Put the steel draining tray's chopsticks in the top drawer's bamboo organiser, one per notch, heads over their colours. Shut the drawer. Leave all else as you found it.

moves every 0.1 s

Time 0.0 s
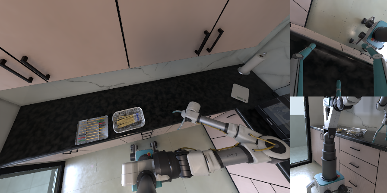C560 R582730317500600500401500488175t500404700i583548700m417548700e635621251

R499499499
R499492499t500506500i495497500m505497500
R499482499t500512500i490494500m510494500
R499467500t500511500i490494500m510494500e493478490
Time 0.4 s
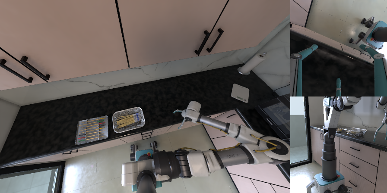C560 R582727317500600500401500489159t500414700i575543700m425543700e634620250

R498455499t500511500i491495500m509495500
R498447499t500511500i490495500m510495500
R498444499t500511500i491495500m509495500
R499448499t500511500i491495500m509495500
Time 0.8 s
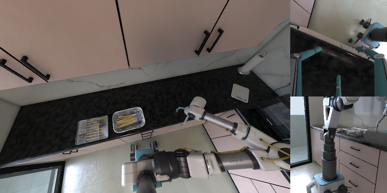C560 R582712317500600501401500489134t500427700i564537700m436537700e631611244

R499457499t500511500i491494500m509494500
R499471499t500511500i491494500m509494500
Rt500511500i490494500m510494500
Rt500511500i490495500m510495500
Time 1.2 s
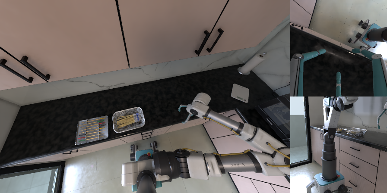C560 R582700317500600500401500488101t500444700i550529700m450529700e630608241

Rt500511500i490495500m510495500
Rt500512500i490494500m510494500
Rt500512500i490494500m510494500
Rt500512500i490494500m510494500
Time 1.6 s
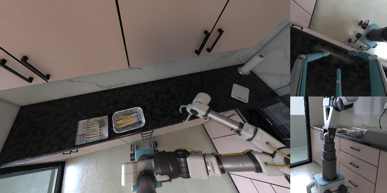C560 R582700317500600500401500489071t500460700i537521700m463521700e630608241

Rt500512500i489494500m511494500
R498498499t500513500i489494500m511494500
Rt500511500i489494500m511494500
Ri495497500m505497500
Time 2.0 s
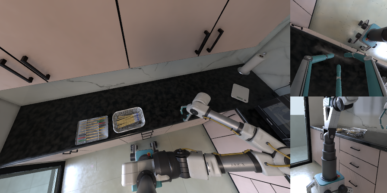C560 R582700317500600500401500489039t500476700i523514700m477514700e630608241

R499498499i495497500m505497500
Rt500505498i495497498m505497498
Rt500509498i489494497m511494497
Rt500499500i500499500m500499500
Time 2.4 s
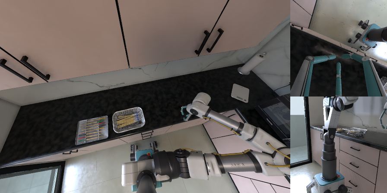C560 R582700317500600500401500489021t500484698i515509698m485509698e630608241

B498504498
B495510495
Ri501501501m499501501 B492517491
B489524487
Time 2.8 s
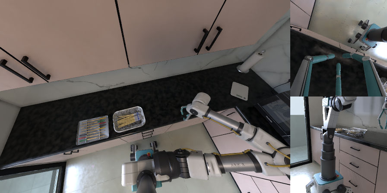C560 R580700317499600500401499488032t500478699i519511700m481511700e629607242

B485530483
B482536480
B480541477
B478547474
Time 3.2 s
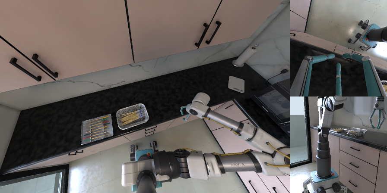C560 R580700317500600500401500488031t500478699i519511700m481511700e630607244

B476551471
B474556469
B472559467
B471563465
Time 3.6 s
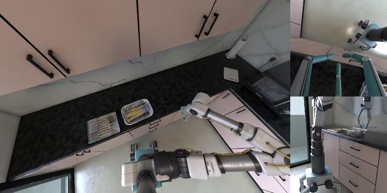C560 R580700317500600500401500488031t500478699i519511700m481511700e631607245

B470565463
B469567463
B468567463
B469568462
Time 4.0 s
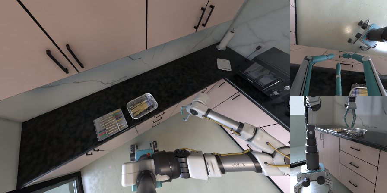C560 R581700317500600500401500488031t500478699i519511700m481511700e632607246

B469567462
B469566463
B470564464
B471562465
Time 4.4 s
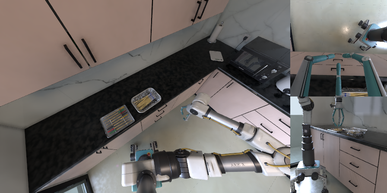C560 R582700317500600500401500489031t500478699i519511700m481511700e632608245

B473559467
B474555470
B476550472
B478545475
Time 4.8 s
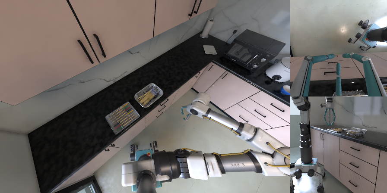C560 R583700317500600500401500489031t500478699i519511700m481511700e633608244

B481540477
B484535481
B487529484
B489522488
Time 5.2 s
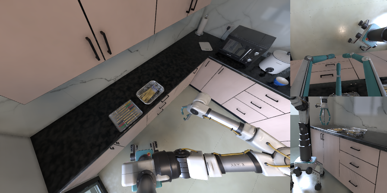C560 R583700318500600500401500489031t500478699i519511700m481511700e632608243

B492515491
B496508495
hold
hold
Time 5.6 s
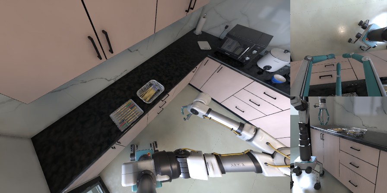C560 R584700318500600500401500489031t500478699i519511700m481511700e632608241

hold
hold
hold
hold
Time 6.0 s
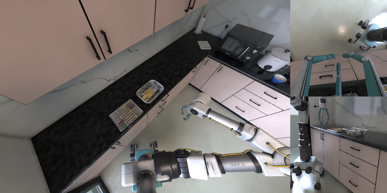C560 R582700317500600500401500489031t500478699i519511700m481511700e630608241

hold
hold
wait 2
R499499500
R500500503501502502500
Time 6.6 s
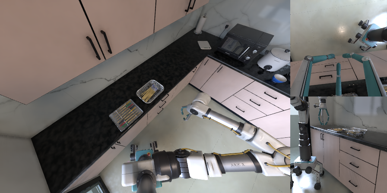C560 R582700317500600500401500489031t500478699i519511700m481511700e630608241

R501503507502505504500e505511497
R502506512503508506500e509517496
R504509516504511509500e510522496
R505512522505514511500e512528496
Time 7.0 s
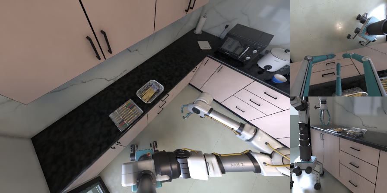C560 R583703322491600504400491499031t500478699i519511700m481511700e632612240

R506515527505516513500e514533496
R506520531505518514500e514538500
R505524535505520515500e513542504
R504529538505521516500e512546506
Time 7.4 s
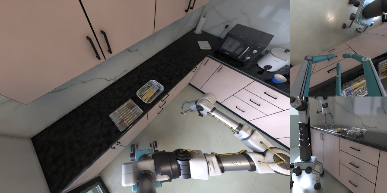C560 R584709332478597512404476516031t500478699i519511700m481511700e637625241

R502533542504521516500e510547511
R499537544503520516500e507547517
R495541546503519515500e504546522
R490544547502518514500e502544527
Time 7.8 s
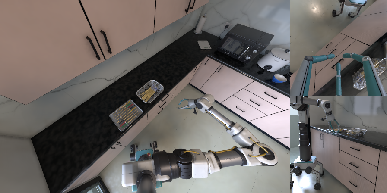C560 R583723350462589524420455539031t500478699i519511700m481511700e640642246

R486545547501517513500e497540530
R483545546500515511500e495538536
R481544545500514509500e492532538
R479542544500512506500e489526539
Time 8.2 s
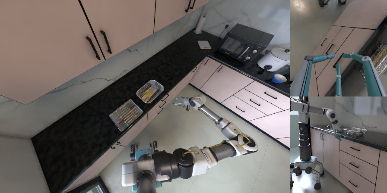C560 R577739367455584530435446553031t500478699i519511700m481511700e638656258

R478537542501510504500e486520542
R479534539501508502500e485515540
R481529536501507500500e484510539
R484524534502506499500e484506536
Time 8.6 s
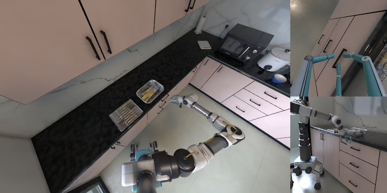C560 R571750380455582535441444558031t500478699i519511700m481511700e633662272

R487518530502504498500e484503534
R490514526502503498500e485500530
R492509522502503497500e487498525
R494506518502502497500e489498520
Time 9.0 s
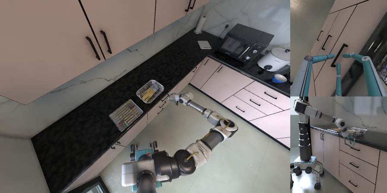C560 R567756391459583538443444560031t500478699i519511700m481511700e628661282

R496503513502502498500e492498514
R498501508
hold
hold
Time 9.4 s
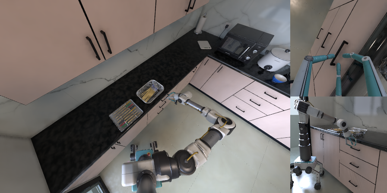C560 R567757395461583540443444560031t500478699i519511700m481511700e626661286

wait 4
R499498498
hold
hold
R495506502500500499500
R490514505
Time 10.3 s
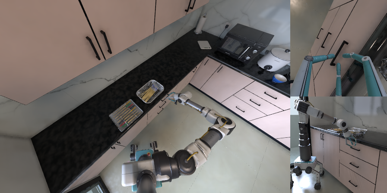C560 R567758395461583540442444560031t500478699i519511700m481511700e626661286

R486521508
R486523510501500499500
R489520508
R491518506
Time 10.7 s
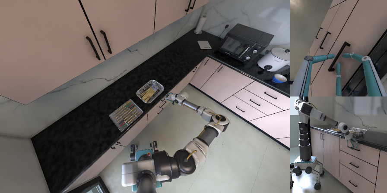C560 R563766398462583540442444559031t500478699i519511700m481511700e622665291

R494514503
R497512501
R498507500
hold
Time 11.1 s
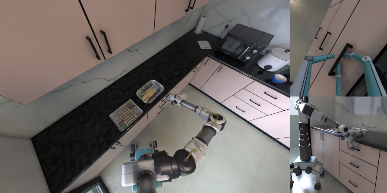C560 R562770399462583540442444559031t500478699i519511700m481511700e620667293

hold
hold
Rt500502501i497498500m503498500
Rt500508501i492495500m508496500
Rt500512500i489494500m511494500
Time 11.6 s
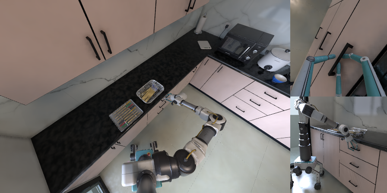C560 R562770399462583540442444559019t500484700i514508700m486508700e620667294

Rt500506498i493496498m507496498
Rt500518493i477487490m523487490
Rt500529487i464479480m536479480
Rt500531486i464478478m536478478
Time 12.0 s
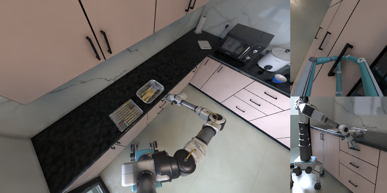C560 R561771399462583540442444559000t500493697i504503697m496503697e620667293

Rt500527488i468481481m532481481
Rt500523490i472483484m528483484
Rt500520492i475485487m524485487
Rt500518492i477486488m522486488
Rt500517493i479487489m521487489
Rt500516494i480488490m520488490
Ri481488490m519488490
R501497497t500515494i481488491m518488491
R505497493i482489491m518489491
R510497488
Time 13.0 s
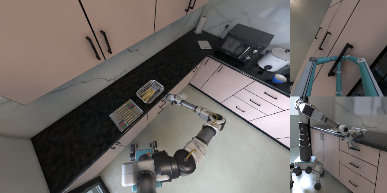C560 R562771399462583540442444559000t500493698i504504698m496504698e620667293

R517497480500500500500t500514495m517489492
R524497474t500513495i483488491e516492479
R532497466499500499500t500511496i485487492m516487492
R538496459498500498500t500508497i488487493m513487493
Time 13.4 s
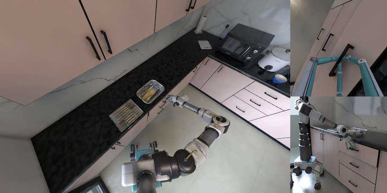C560 R568771393462583540442444559002t500495697i504508699m496508699e625665287

R541496456497500498500t500506498i490489494m510489494
R540497457497500498500t500505498i492491495m508491495
R538497459497500498500t500505498i493493496m507493496
R537497460497500497500
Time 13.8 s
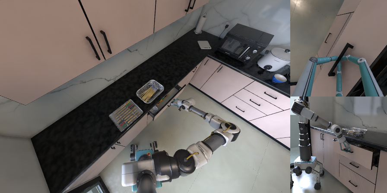C560 R581771379464585538440448561001t500492698i505505698m496505698e632662275

R537498459497500497500t500508497i490492495m510492495
R538498458497500497500t500509497i488491495m511491495
R538498458497500497500t500510496i488491494
R538498458497500497500
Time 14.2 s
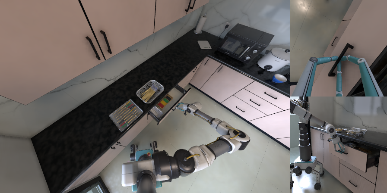C560 R594771366467588535439452562001t500493698i504505698m496505698e636659263

R538498459497500497500t500509497i489491495
R538498459497500497500
R538498459497500497500
R538498458497500497500t500508497i490492495m510492495
